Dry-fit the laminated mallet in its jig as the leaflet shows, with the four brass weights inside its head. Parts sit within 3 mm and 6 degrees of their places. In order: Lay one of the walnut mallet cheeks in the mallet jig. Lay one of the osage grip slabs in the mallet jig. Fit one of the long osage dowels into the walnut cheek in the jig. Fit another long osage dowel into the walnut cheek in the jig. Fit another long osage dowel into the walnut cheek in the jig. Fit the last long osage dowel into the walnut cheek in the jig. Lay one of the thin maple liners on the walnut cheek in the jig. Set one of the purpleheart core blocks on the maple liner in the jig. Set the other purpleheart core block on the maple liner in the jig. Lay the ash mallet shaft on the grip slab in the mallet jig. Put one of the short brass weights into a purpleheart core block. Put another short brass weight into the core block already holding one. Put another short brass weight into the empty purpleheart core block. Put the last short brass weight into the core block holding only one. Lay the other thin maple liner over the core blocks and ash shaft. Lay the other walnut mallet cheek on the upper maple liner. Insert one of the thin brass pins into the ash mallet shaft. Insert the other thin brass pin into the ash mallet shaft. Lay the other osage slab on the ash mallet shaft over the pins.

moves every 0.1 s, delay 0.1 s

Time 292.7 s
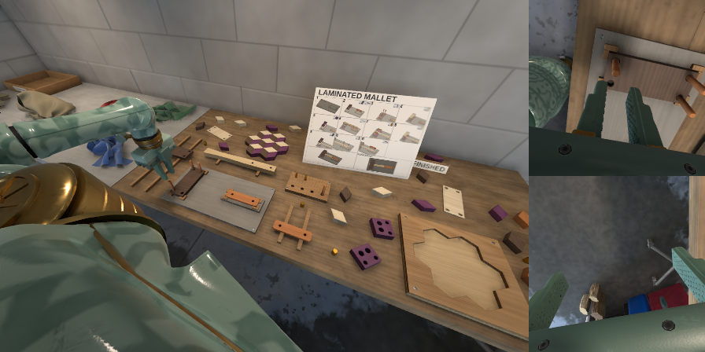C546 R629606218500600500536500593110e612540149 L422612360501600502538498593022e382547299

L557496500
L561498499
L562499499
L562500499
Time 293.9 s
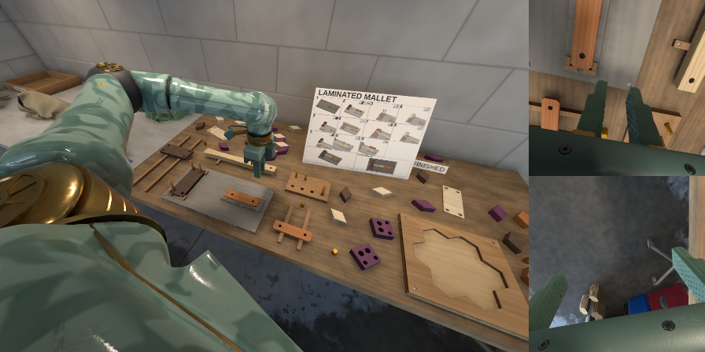C546 R629606218500600500536500593110e611540149 L503610358500600500538500593022e437538346

L562499499
L561499499
L560499500
L559500500
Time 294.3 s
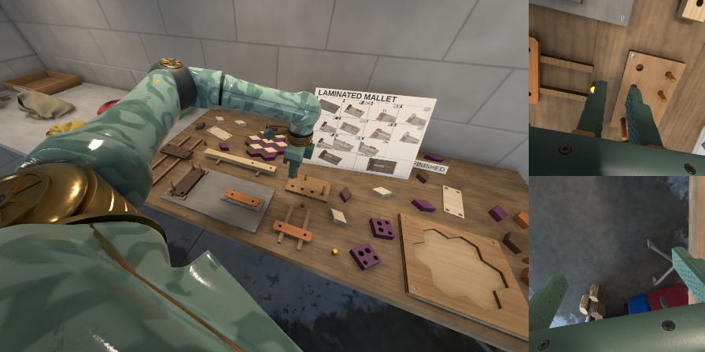C546 R629606218500600500536500593110e611540149 L530610357500600500538501593022e464538348

L556504499
L544509500
L527514500e529509490
L512514501
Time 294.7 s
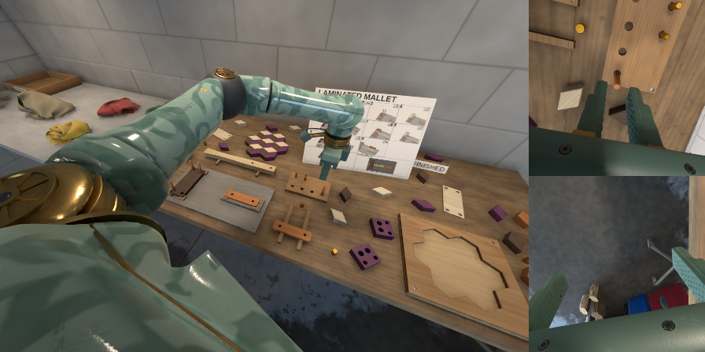C546 R629607218500600500536500593110e611540149 L551612356500600499538501593022e483542343

hold
hold
L499499501
hold
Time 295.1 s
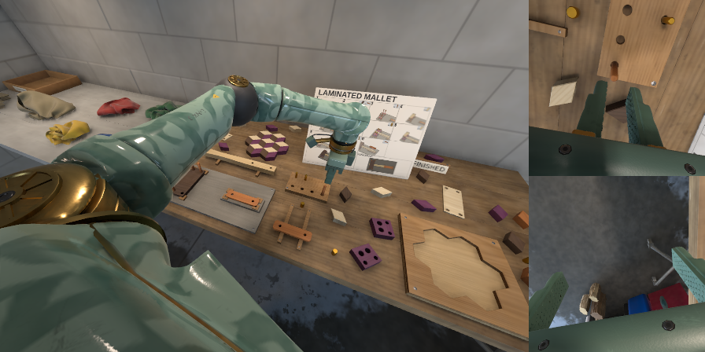C546 R629606218500600500536500593110e611540149 L554615357500600500538500593022e484543342

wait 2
L499500501
hold
L499499500
hold
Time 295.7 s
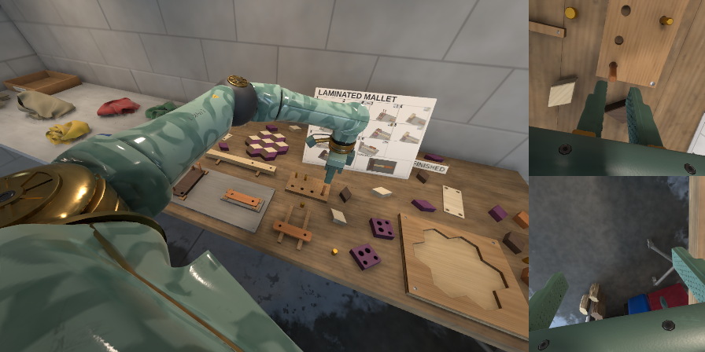C546 R629606218500600500536500593110e611540149 L553615357500600500538500593022e484543342

hold
L498508498499500500505
L498517496
L498522497
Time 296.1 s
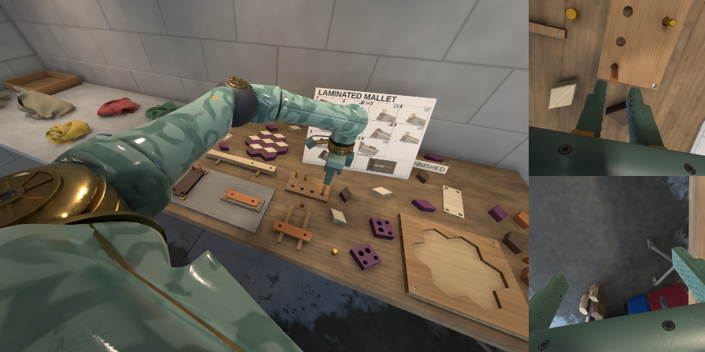C546 R629606218500600500536500593110e611540149 L553619356500600499538501593027e484545342

L499522498
L499519499
L499514499
L500507499
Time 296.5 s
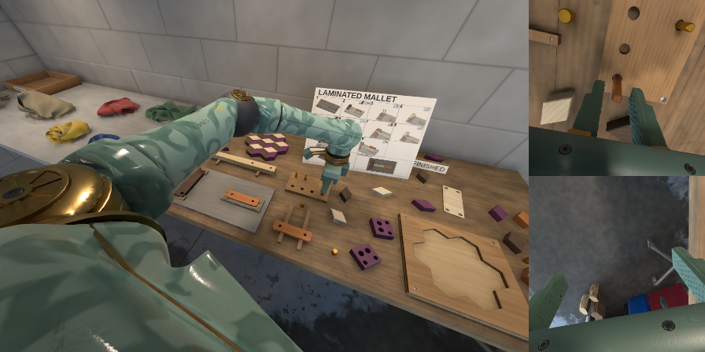C546 R629606218500600500536500593110e611540149 L553627356500600499538501593027e485550341

hold
L500499500
hold
L499499500501500500473
hold
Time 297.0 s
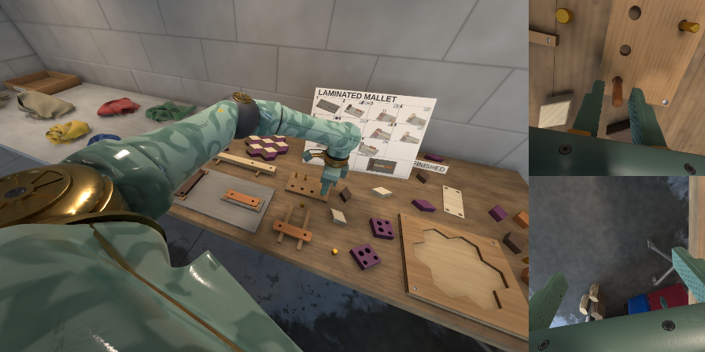C546 R629606218500600500536500593110e611540149 L553628356500600500538500593013e485550341

hold
hold
L500497500
L500482500
L500466500
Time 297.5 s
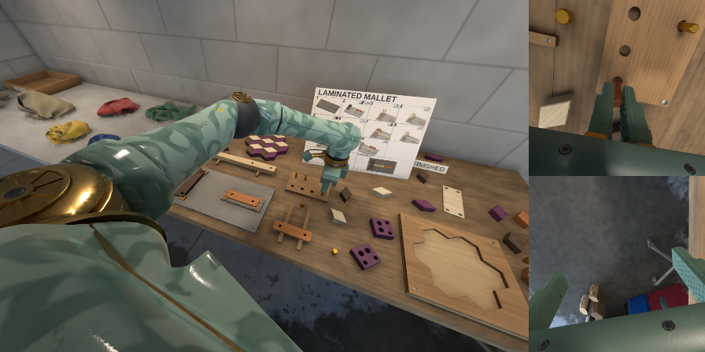C546 R629606218500600500536500593110e611540149 L553626356500600500538500593009e484549342

L498461500
L493465500e491478505
L478475500e477481509
L461485501e461486512
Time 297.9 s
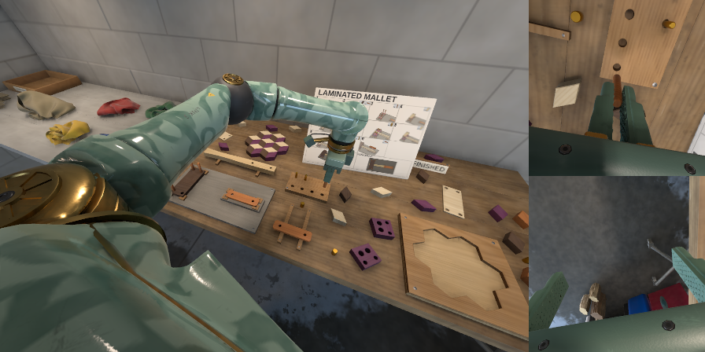C546 R629606218500600500536500593110e611540149 L550611356501600500538499593009e478539345

L445493500e448491512
L436499500e439495509
L433501500e436499504
L432502500e436501498
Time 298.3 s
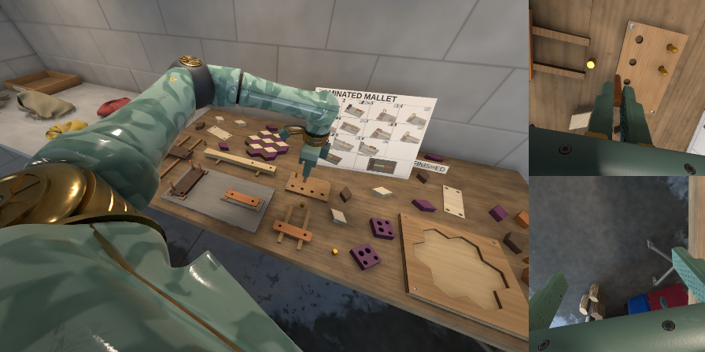C546 R629606218500600500536500593110e611540149 L527608356501600501538499593009e453536348

L432502500e436502492
L432502500e436503486
L432502500
L432502500
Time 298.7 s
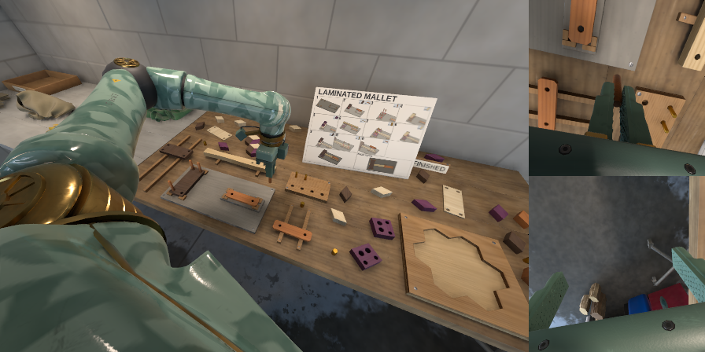C546 R629606218500600500536500593110e611540149 L498609356501600500538499593009e425538342

L432503499500499500500
L432502500
L432501500
L432502500
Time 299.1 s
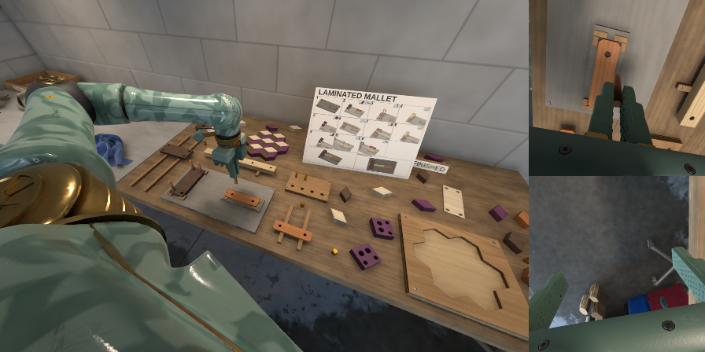C546 R629606218500600500536500593110e611540149 L473610356502600501537499593009e405541331

L432502500
L432502500e467509453
L435506499e473510456
L442511499e481510463
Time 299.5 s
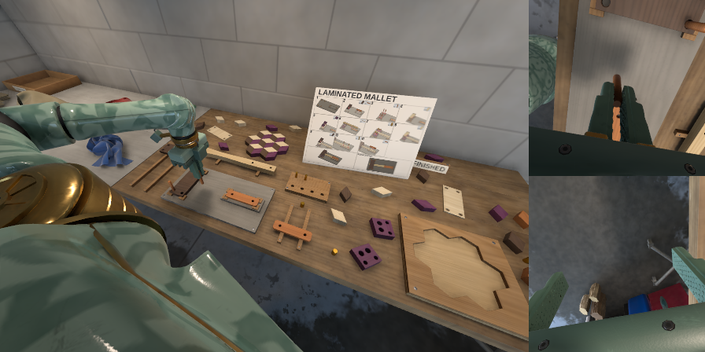C546 R629606218500600500536500593110e611540149 L441610356502600501537499593009e385545306

Re499500500 L461518500e490507478
Re499500500 L481522500e497505493
L494515500e501503500
L499505500
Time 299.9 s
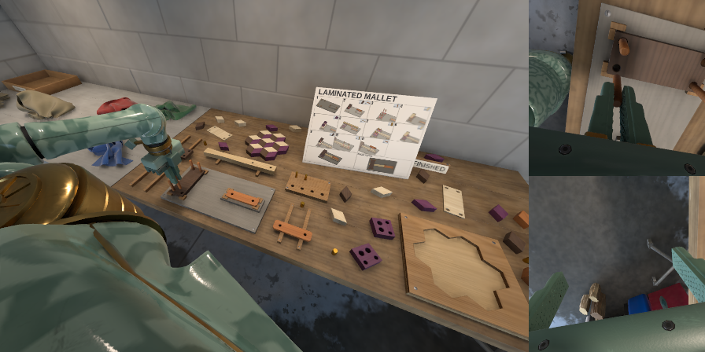C546 R629606218500600500536500593110e611540149 L427618356501600501537499593009e382548300

L499500500500500500500
hold
L500500500
L501501499
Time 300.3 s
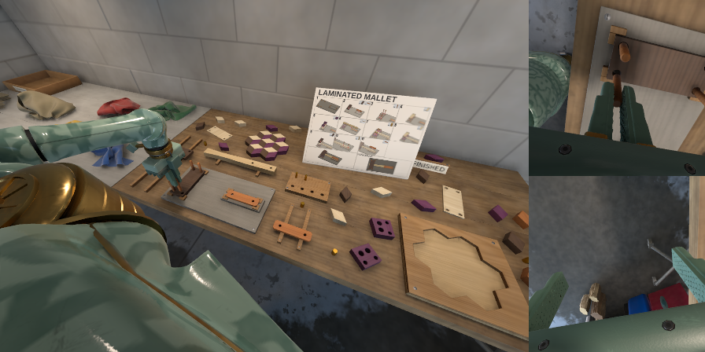C546 R629606218500600500536500593110e611540149 L427619357501600501537499593009e383548300

L501507499
L500514499
L500516500500501500500
L500514500
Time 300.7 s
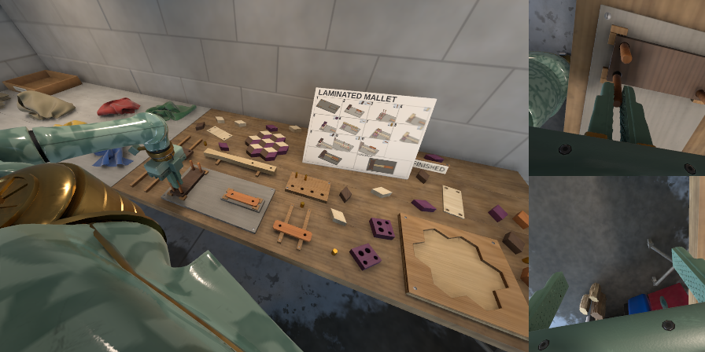C546 R629606218500600500536500593110e611540149 L427622356501600500537499593009e383548301

L500508500
hold
hold
hold
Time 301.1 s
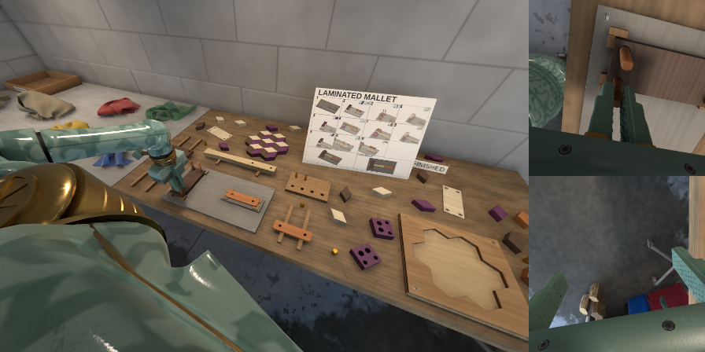C546 R629606218500600500536500593110e611540149 L427626357501600501538499593009e383548303

L500501500500500500513
hold
hold
hold
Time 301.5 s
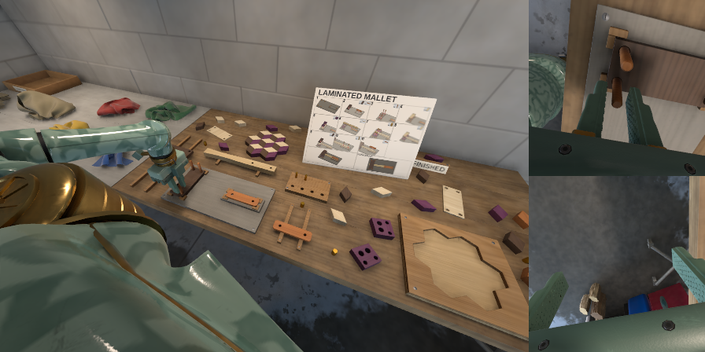C546 R629606218500600500536500593110e611540149 L427626356501600501538499593022e384548303

L500491499
L500477500e497499494
L499470501500499500500e497499494
L497470502e497498495
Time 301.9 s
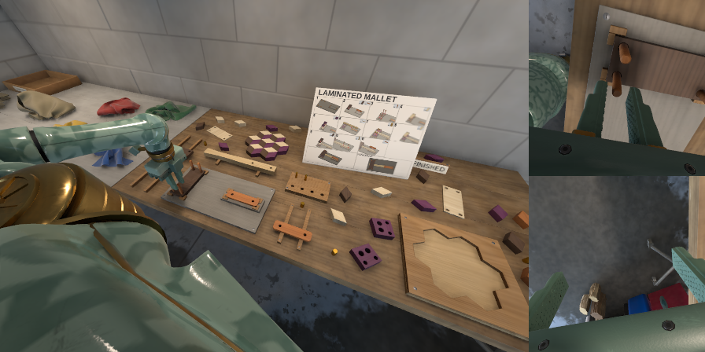C546 R629606218500600500536500593110e611540149 L427620357501600501538499593022e383548301

L489477508500498500500e499498498
L478487518500496500500e500499501
L469496525499494500500e502500504
L464502529499493501500e504501508
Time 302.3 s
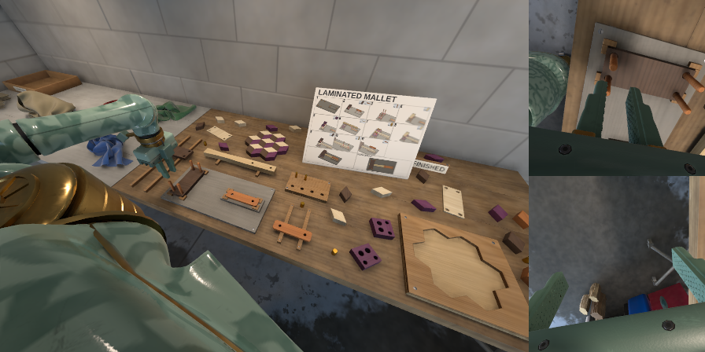C546 R629606218500600500536500593110e611540149 L419612363501600500532499595022e382548301

L462506530500493501500e506501513
L461508530500492501500e507499514
L462509530500492501500e510500519
L464511529500493501500
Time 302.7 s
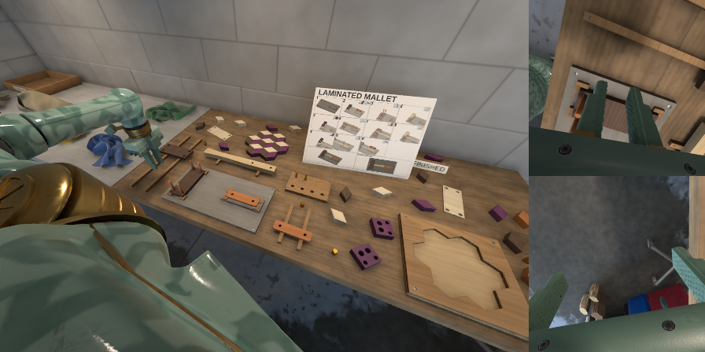C546 R629606218500600500536500593110e611540149 L402615377501600499521501598022e386548307

L470513524501494501500
L478515517501495501500
L486512510
hold
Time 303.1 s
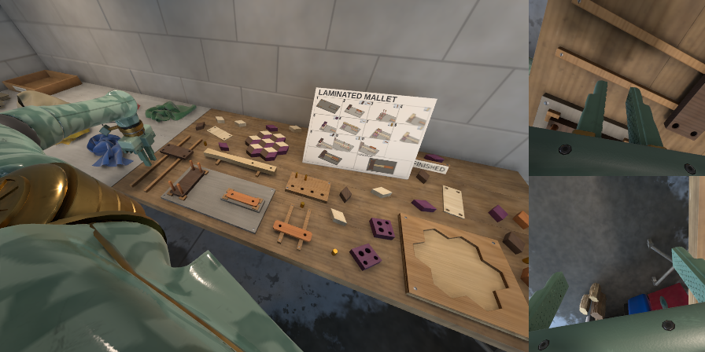C546 R629606218500600500536500593110e611540149 L392621384501600499514501599022e391547315

hold
hold
L500500500
hold
B500502498
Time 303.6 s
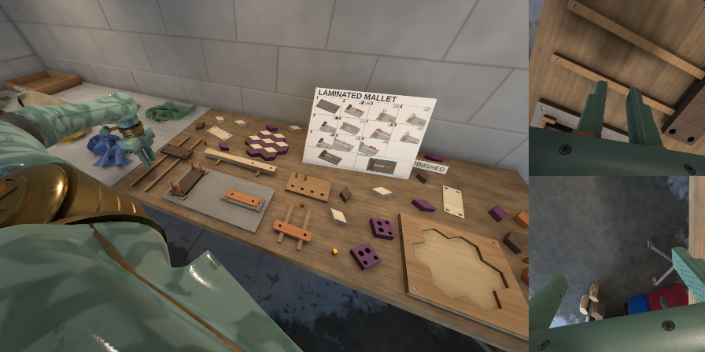C546 R629606218500600500536500593110e611540149 L392622385500600500514500599022e391547315

B499506493
B498512486
B497519479
B496526472
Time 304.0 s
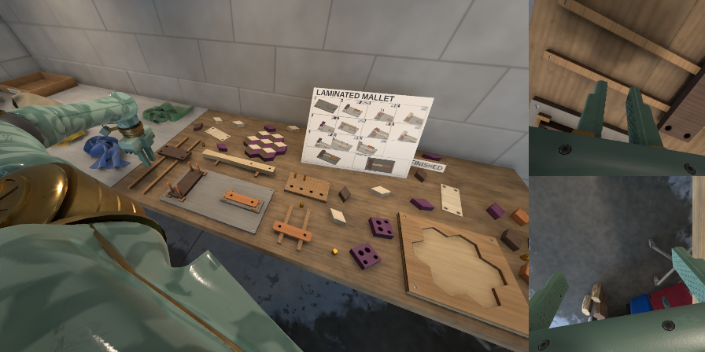C546 R629607218500600500536500593110e611540149 L392621385500600500514500599022e390547315

B495532465
L499500501 B495536460
B495540456
B495543453
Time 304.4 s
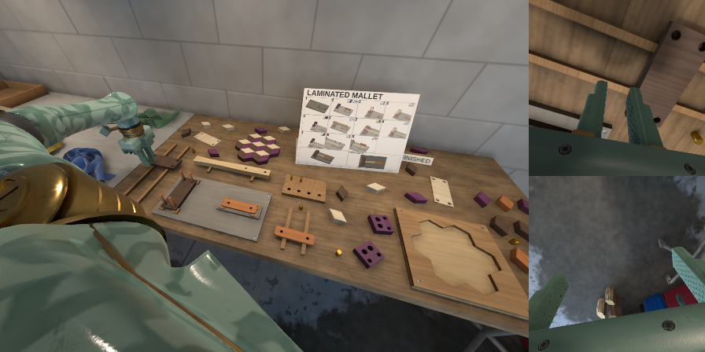C546 R629606218500600500536500593110e608540148 L392621385500600500514500599022e390547318

B495546450
B494547448
B494547448
B495546449
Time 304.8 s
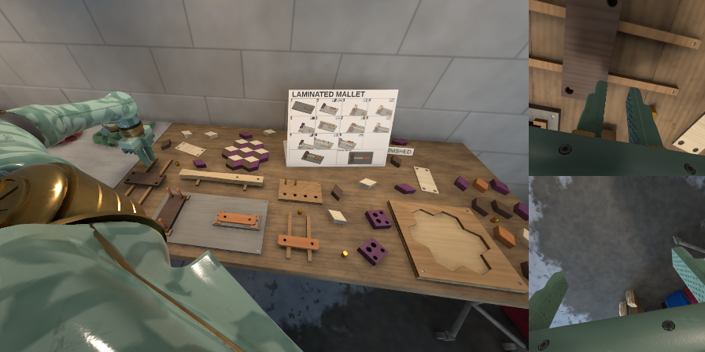C546 R629606218500600500536500593110e608540148 L392622385500600500514500599022e391547319

B495544451
B495541455
B495537459
B495533464
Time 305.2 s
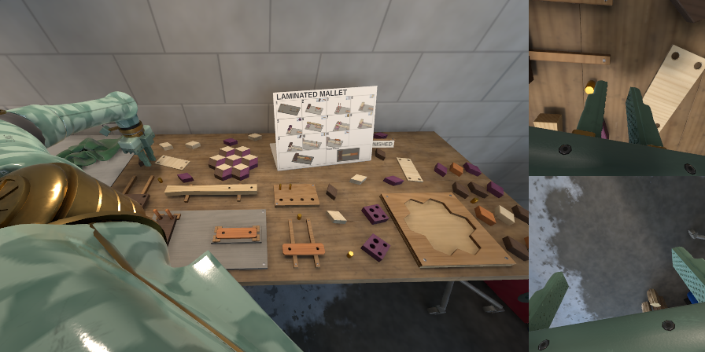C546 R629606218500600500536500593110e609540148 L392621385500600500514500599022e391547318

B496527470
B497521476
B498515483
B499509491
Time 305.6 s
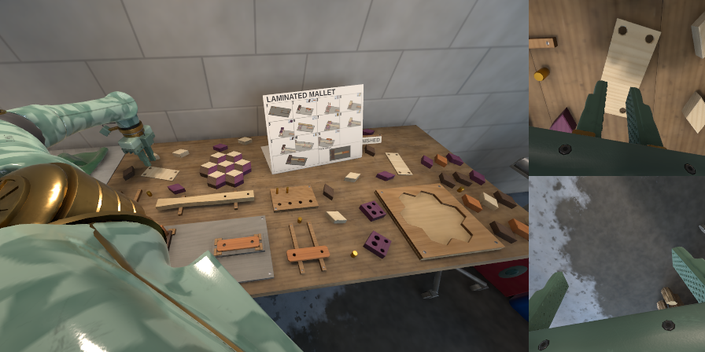C546 R629606218500600500536500593110e611540149 L392622385500600500514500599022e391547316

hold
hold
hold
hold
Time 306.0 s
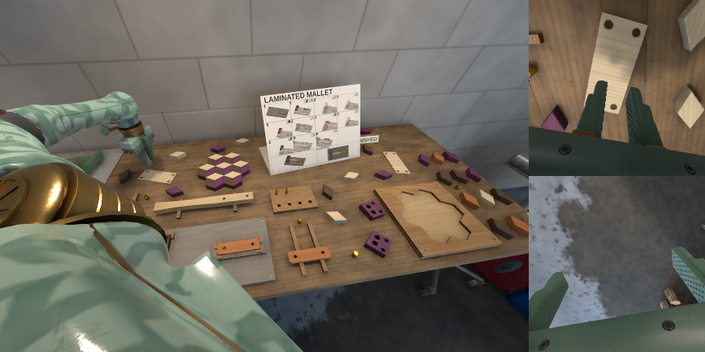C546 R629606218500600500536500593110e611540149 L392621385500600500514500599022e391547315

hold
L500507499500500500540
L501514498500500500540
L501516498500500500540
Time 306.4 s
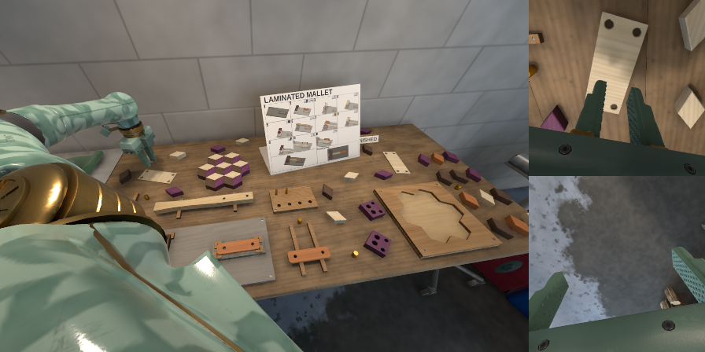C546 R629606218500600500536500593110e611540149 L392624385500600500514500599054e391547316

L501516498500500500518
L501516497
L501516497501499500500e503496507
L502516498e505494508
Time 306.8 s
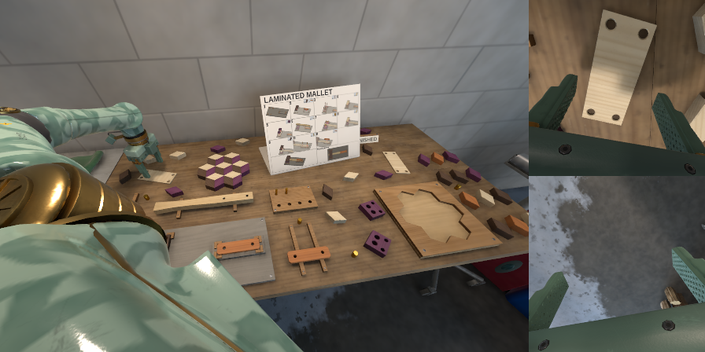C546 R629606218500600500536500593110e611540149 L393630384500600499514501599080e392546317

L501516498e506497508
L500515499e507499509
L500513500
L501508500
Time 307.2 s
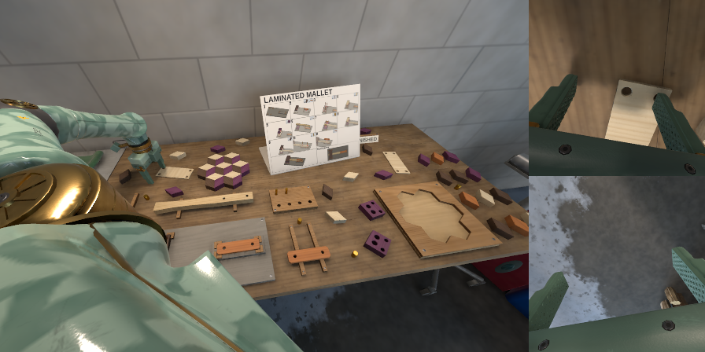C546 R629606218500600500536500593110e612540149 L393638383500600500513500599080e396545322

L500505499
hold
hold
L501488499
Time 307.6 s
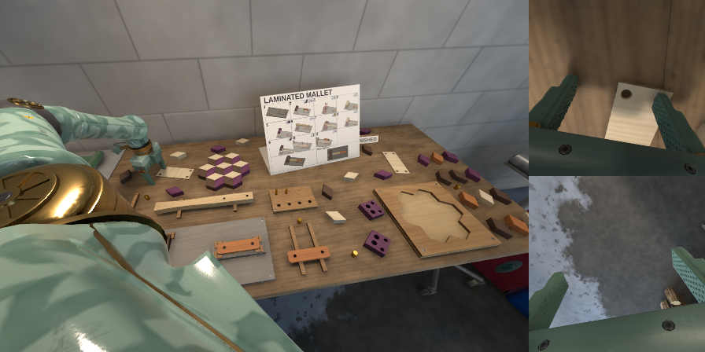C546 R629607218500600500536500593110e611540150 L393638384501600502513498599080e395545322

L501472499
L503465501
L508469502499499500500
L524481508499497500500
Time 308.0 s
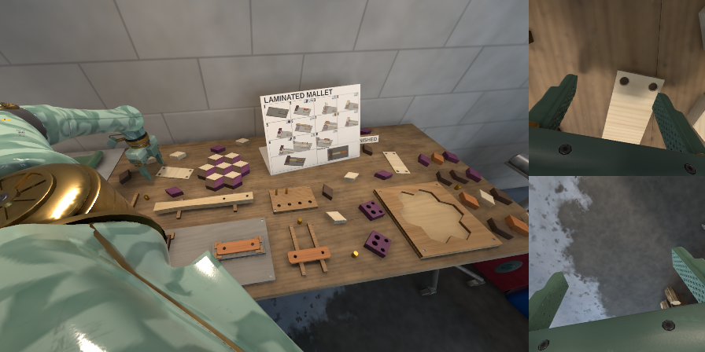C546 R629606218500600500536500593110e612540149 L394629383500600501513499599080e392544317

L538496514500496500500
L534516513500497500500
L522531507500498500500
L510534503
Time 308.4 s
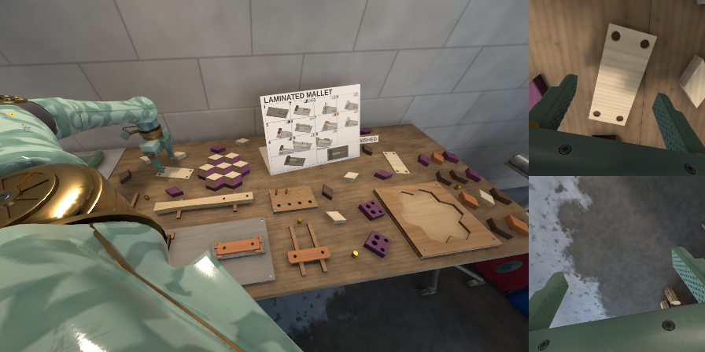C546 R629607218500600500536500593110e611540149 L408629388500600500508500600080e398544324

L502528501
L499516500
hold
hold
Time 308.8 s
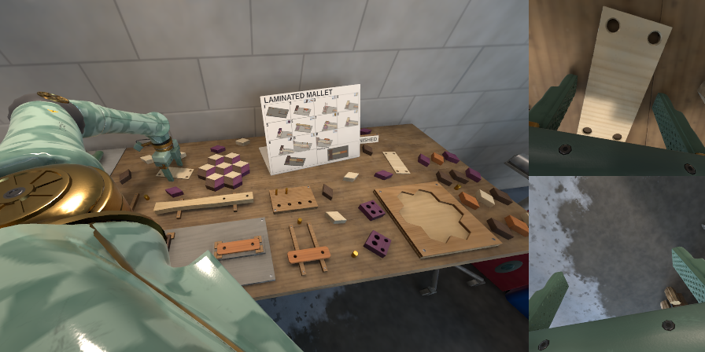C546 R629607218500600500536500593110e611540149 L409639389501600500508499600080e402545328

hold
L500500499499500500460
L500500499499500500460
L500500500500500500460
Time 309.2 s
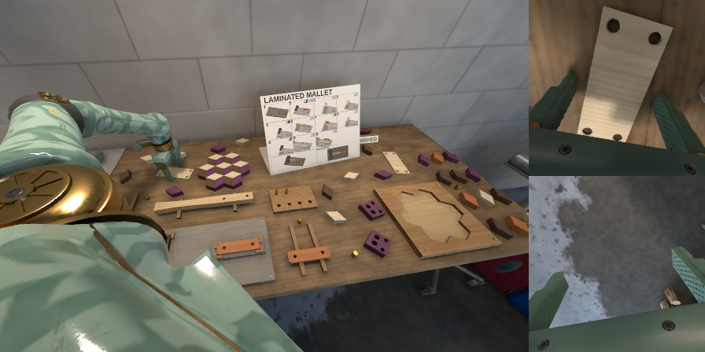C546 R629607218500600500536500593110e611540149 L409639389501600500508500600058e402545328

L500501500500500500460
L500498499500500500490
L500484499500500500490
L500468500500500500490
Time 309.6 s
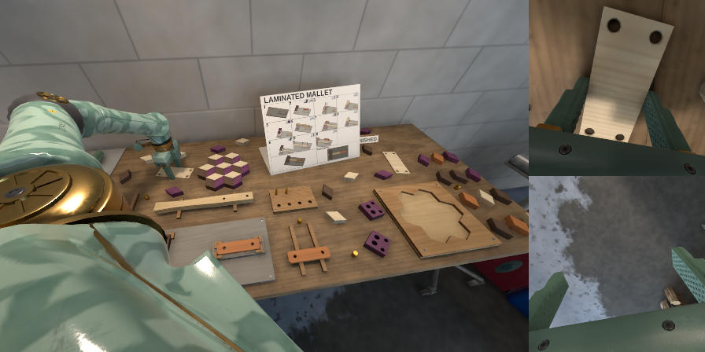C546 R629607218500600500536500593110e612540149 L409637388501600500508500600058e400544326

L502463498500499500500
L507467495500498500500
L521475486499496500500
L536482476499493500500
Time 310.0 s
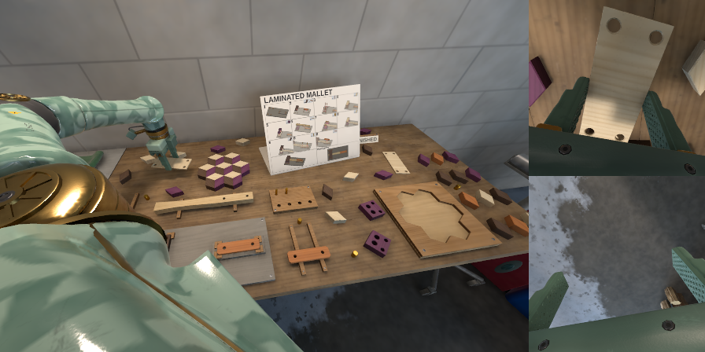C546 R629607218500600500536500593110e612540149 L414623386501600500505499600058e394543320

L546488468500491500500
L552492464500489500500e494500492
L555493463499488499500e499501498
L555493463499488499500e502501503
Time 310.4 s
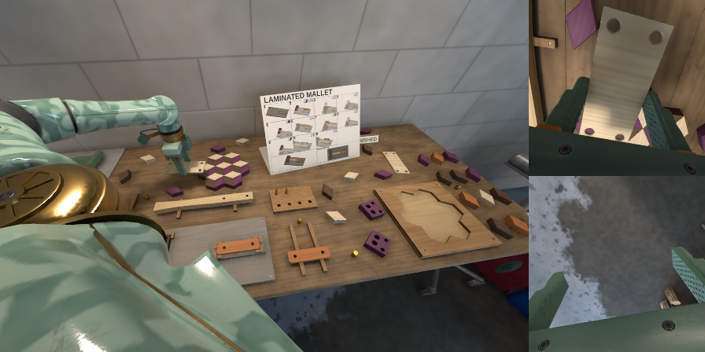C546 R629606218500600500536500593110e611540149 L435618371500600501489499599058e391542317

L555493463499488499500
L555494462499487499500
L555494462499487499500
L555494462499486499500
